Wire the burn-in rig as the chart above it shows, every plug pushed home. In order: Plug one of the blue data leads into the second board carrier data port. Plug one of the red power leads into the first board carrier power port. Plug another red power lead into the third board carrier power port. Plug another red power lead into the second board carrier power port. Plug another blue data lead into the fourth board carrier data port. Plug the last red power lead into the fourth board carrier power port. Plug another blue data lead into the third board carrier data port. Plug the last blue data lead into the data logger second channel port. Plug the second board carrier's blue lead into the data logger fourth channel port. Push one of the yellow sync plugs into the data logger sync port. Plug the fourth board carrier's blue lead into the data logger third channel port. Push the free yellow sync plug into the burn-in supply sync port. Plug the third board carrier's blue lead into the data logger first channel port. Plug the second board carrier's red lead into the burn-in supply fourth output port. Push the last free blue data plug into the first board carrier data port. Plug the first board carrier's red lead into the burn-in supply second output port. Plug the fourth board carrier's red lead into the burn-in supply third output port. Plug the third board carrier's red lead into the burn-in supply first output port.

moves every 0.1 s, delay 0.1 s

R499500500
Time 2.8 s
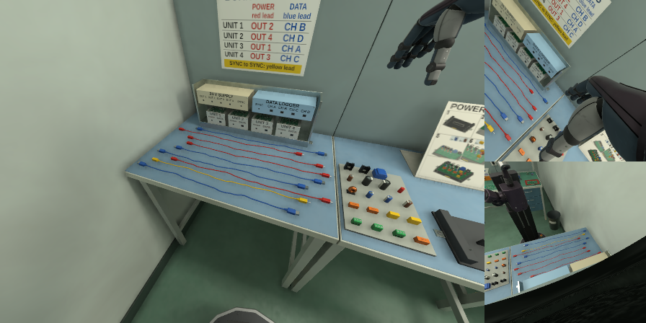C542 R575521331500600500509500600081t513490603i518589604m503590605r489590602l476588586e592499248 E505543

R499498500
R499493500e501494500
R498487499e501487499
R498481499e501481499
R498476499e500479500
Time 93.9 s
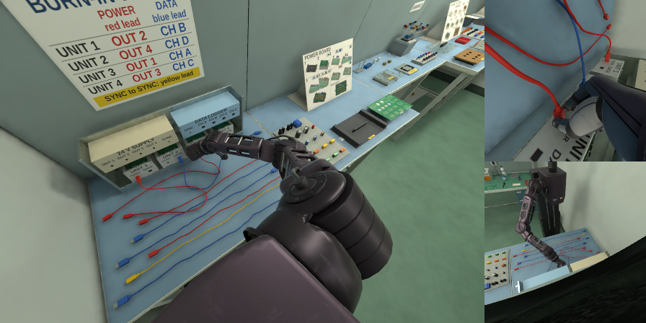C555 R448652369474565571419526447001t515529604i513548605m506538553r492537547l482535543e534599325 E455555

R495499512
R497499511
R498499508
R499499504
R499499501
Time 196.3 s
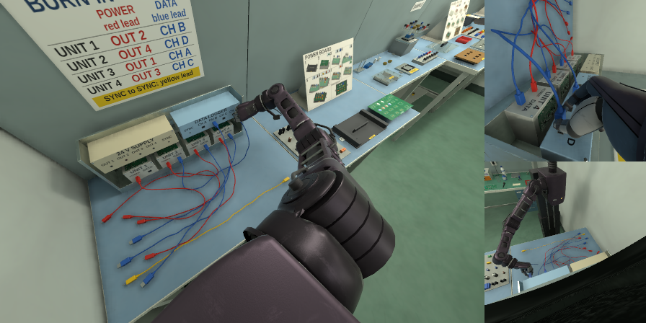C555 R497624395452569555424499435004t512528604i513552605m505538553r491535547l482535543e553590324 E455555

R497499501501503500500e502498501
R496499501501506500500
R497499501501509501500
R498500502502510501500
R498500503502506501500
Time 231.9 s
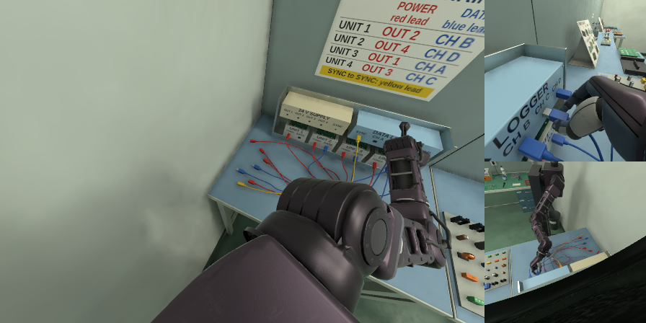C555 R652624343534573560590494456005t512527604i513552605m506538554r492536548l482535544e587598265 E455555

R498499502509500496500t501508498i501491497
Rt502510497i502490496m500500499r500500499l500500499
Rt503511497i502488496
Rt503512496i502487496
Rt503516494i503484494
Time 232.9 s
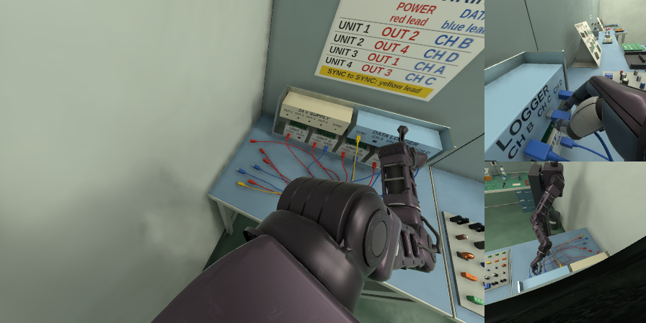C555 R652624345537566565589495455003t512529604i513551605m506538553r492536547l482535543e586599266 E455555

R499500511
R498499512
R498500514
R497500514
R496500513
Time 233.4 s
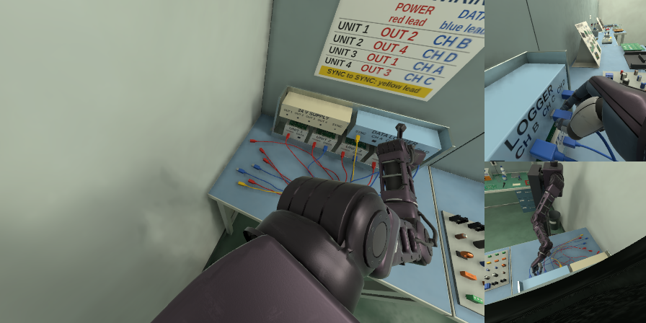C555 R652624348537567564589495454002t510531602i513553605m506538553r492536547l482535543e586599270 E455555

R498500509
R500500505
R501499501
R502499499
R502499499t505523489
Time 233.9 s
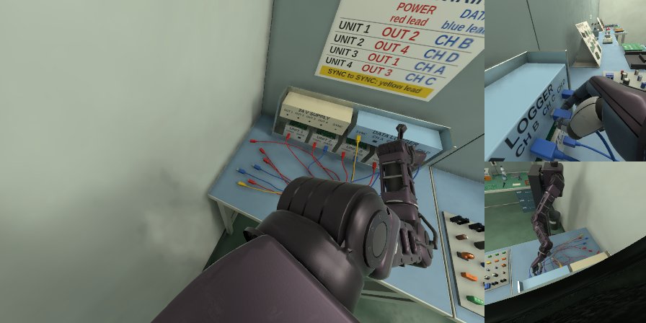C555 R652624346537567565589495455002t511531603i513553605m506538553r492536547l482535543e586599267 E455555

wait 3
Rt502513495i502485495
Rt500501500i500501500
Rt500498500i500502500
R499499501t500497500i500504500
Rt501497500i500503500
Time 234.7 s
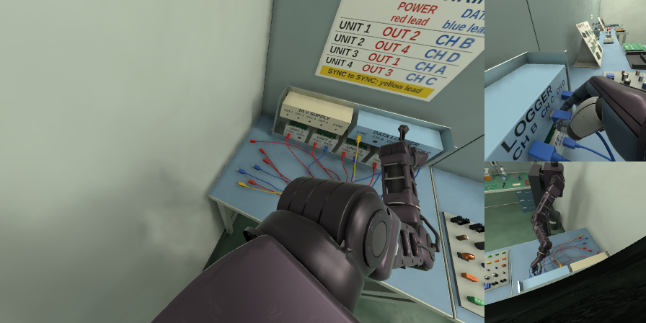C555 R653624345536566565589495456006t510528603i513555605m506538553r492536547l482535543e586599266 E455555

Ri500503500
Ri500501500
hold
R496501494501501501500i500499500
R491504483502501504500e498503482
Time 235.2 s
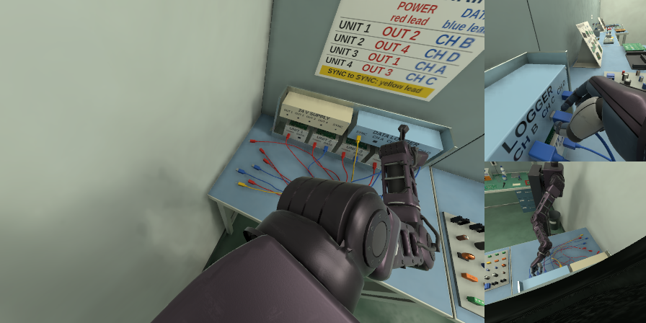C555 R652624345536566565589495455009t511525603i513557605m506538553r492536547l482535543e586600265 E455555

R490504480502500505500
R494501488t500499500m500500501r500499501l500500501
Rt501498500m500499504r500499504l500498502
Rt501497501m500500505r500499503l500499504
Rm499500505l500499503
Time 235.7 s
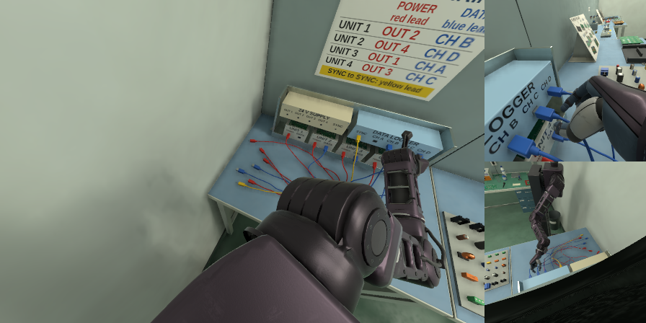C555 R650625339533567567589500455010t511524603i513557605m506537555r492535550l482534544e585600259 E455555

Rt501498501m499500505r500498503
Rm500500502r500498503l500500501
Rm500500502l500500501
R498499500m500500502r500500502l500500501
Rr500501502l501499503
hold
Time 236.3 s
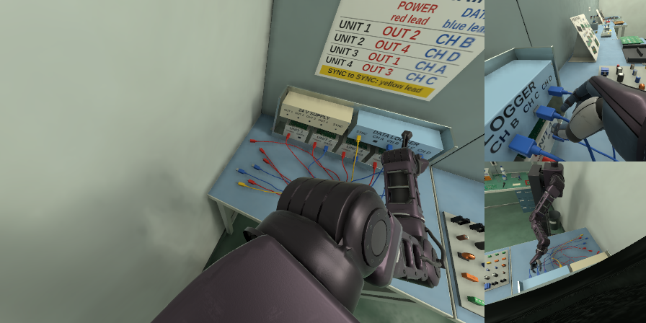C555 R650625339533567566589500455012t512522604i513557605m505537561r492533555l482533549e585600259 E455555

Rm500500501l500500501
Rt501505500i500495500l500500501
R498498500
R497498500t500505500i500495500
R497498500t500504500i500495500
Rt500504500i501495500
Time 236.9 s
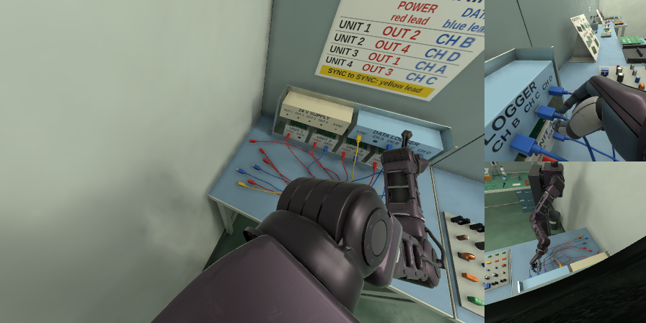C555 R649624339533567567589500455004t513527605i513551606m505537562r492534555l482532550e585600259 E455555

Rt500504500i501495500
Rt500505500i501494500
Rt500505500i501494500
Rt500501499i500498499
Rt501510497i502489496m500500499l500500499
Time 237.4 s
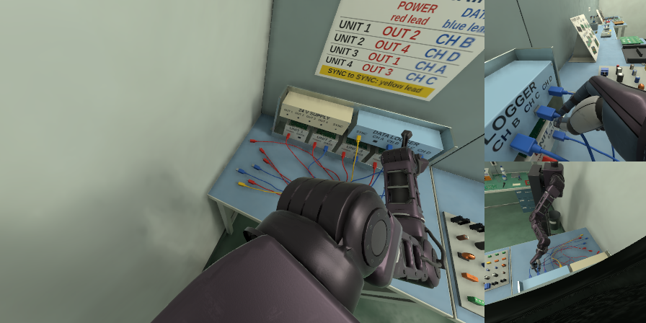C555 R649624339533567567589500455000t513530605i514546606m505537562r492534555l482532550e585600259 E455555

Rt502517494i503482493m500500497r500500497l501500498
R499499502t502522492i503479491
R500498502m500500497l501500498
R501498505i504481491m500500497r500500498l501500498
R501499508r500500498
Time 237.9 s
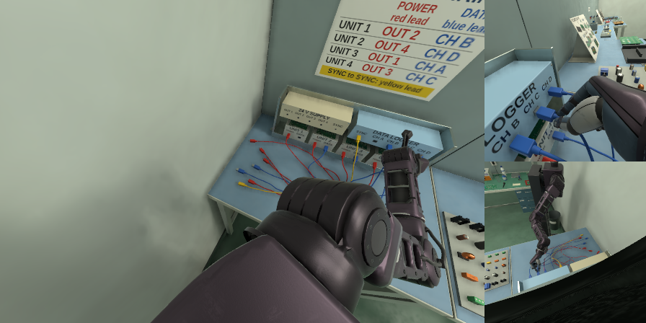C555 R650624340534567566589500455000t512530605i514544606m505537558r492534552l483533548e586600260 E455555

R501500510t503522492m500500497r500500498l500500498
R501501512
R501501513m500500498r500500498l500500498
R501501514m500500498r500500498
R502501516
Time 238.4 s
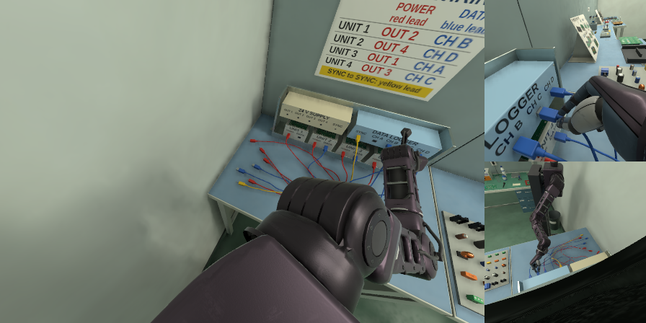C555 R651624343534567566589500454000t508533604i513546606m505537555r492534550l483533545e586600264 E455555

R503501518
Rm500501498r499501499l500501499
hold
R501501514
R500502507
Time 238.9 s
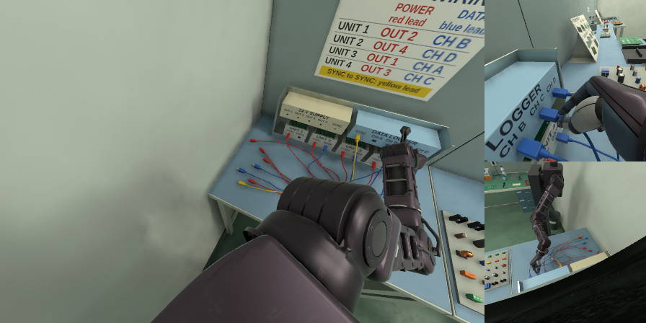C555 R651624344534567566589500454000t508533604i513547606m505538553r492534548l482533544e586600266 E455555

R499501502
R499500500r500501499l500501499
R498500500
R498500500
hold
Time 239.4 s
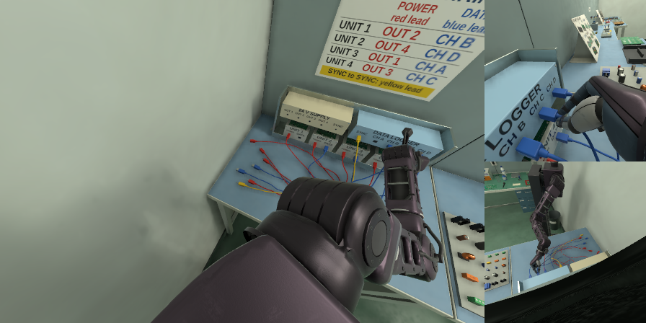C555 R651624341534567566589500455000t509533605i513547606m505538552r492535547l482534543e585600262 E455555

hold
Rt505519492r500501500l500501500
Rt504512495i502486494m500500502r500500501l500500501
R498499500t503498499i500501499m500499506r500499503l500499502
Rt503489500i499511499r500498507l501498505
Rt503487500i499513499m500499507r500499506l500499503
Rt502488500i499513499
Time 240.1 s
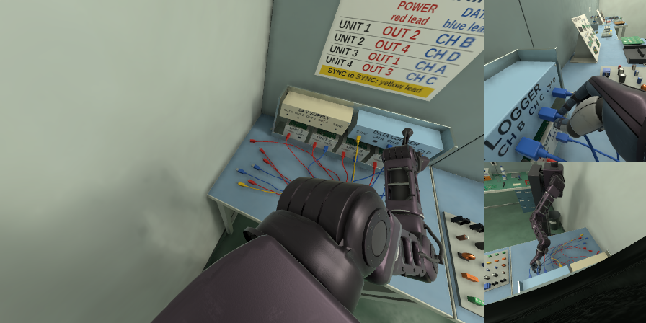C555 R650624341533567567589500455008t512525604i513554605m505537559r492534553l482533547e585600261 E455555

Rt501495500i500506500m500499503r500500502l500500501
Rt500499500i500501500m500500502
R498499499r500500501
R496496494l500500501e501497494
R491493488l500500501e500497486
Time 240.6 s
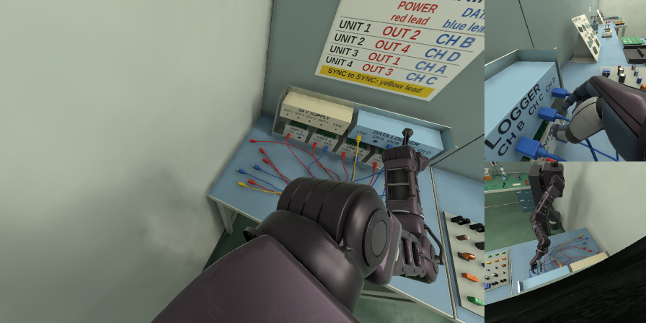C555 R650623340533567566589500455015t513520604i513559605m505536562r492534555l482533548e585600259 E455555

R482490480500498500500l500500501e497500474
R473489475500494500500l500500501e493501466
R461497481499489500500e490502464
R452505490499485500500e488502467
R448511496498482500500l501500501
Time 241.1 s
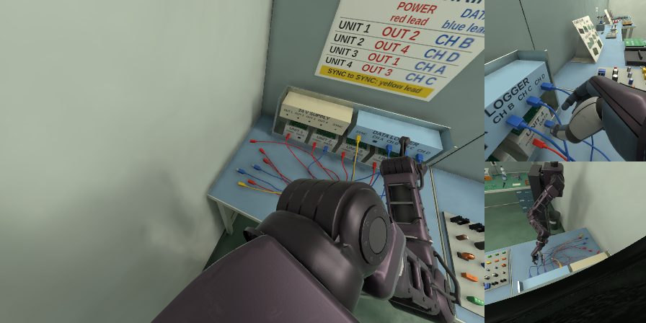C555 R634622331524567570595500468015t513520604i513559605m505536562r492534555l482533549e581600243 E455555

R448512498498481500500
R448512501498481501500
R448512503498481501500e492498482
R449512506498481500500e495498488
R449513509498480500500e496499493
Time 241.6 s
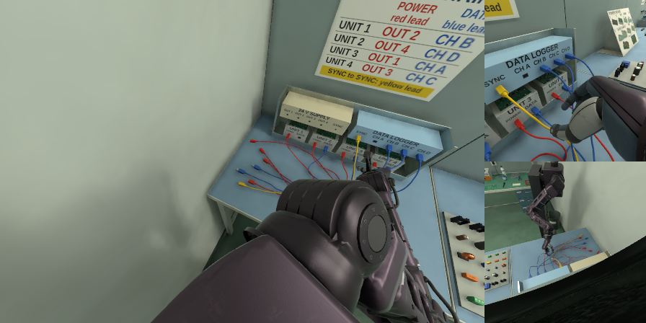C555 R606628332499570571600499502015t513520604i513559605m505536562r492534555l482533550e575601233 E455555

R450513513498481500500e498501499
R451513515498481500500e501502504
R451512517498481500500e503503509
R451512518498481499500e504504512
R452512515499481499500e504503513
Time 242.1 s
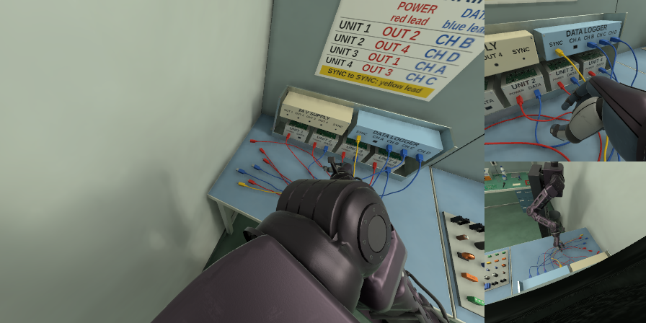C555 R582635339478573565595499532015t513520604i513559605m505536562r492534555l482533550e575603234 E455555

R451512511499481499500e504502512
R451512506498481499500
R451511502498481499500
R451510497498482499500
R451510492498482499500
